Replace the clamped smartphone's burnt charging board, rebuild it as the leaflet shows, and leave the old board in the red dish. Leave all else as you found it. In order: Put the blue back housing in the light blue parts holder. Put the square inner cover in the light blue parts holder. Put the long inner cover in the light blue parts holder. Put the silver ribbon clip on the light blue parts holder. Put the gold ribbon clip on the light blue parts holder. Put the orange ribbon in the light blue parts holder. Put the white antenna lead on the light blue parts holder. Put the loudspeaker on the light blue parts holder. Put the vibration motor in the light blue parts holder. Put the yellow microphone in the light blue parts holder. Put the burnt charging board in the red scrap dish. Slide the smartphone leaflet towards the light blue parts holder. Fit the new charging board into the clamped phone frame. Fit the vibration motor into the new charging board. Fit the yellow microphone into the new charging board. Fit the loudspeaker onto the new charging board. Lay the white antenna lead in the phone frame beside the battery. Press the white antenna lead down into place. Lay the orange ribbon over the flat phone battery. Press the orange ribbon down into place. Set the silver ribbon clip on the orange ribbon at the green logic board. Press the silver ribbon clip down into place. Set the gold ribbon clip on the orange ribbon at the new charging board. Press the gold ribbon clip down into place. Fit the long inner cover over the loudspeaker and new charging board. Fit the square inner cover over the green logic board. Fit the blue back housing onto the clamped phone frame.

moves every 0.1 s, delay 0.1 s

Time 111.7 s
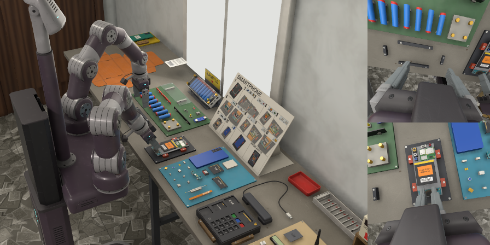C535 R478829673544587523546500411016e446729612 L456809732500600500546500411094e426703693

hold
hold
R499504498
R499509498
R499508499
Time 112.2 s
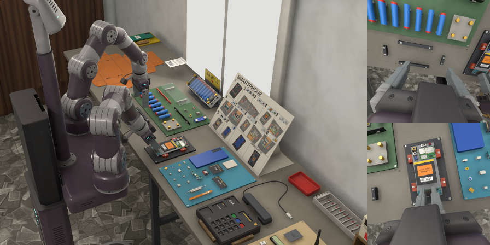C535 R478831673544587523546500411016e446730613 L456809732500600500546500411094e426703693

R500505499
R500503499
hold
R499500498
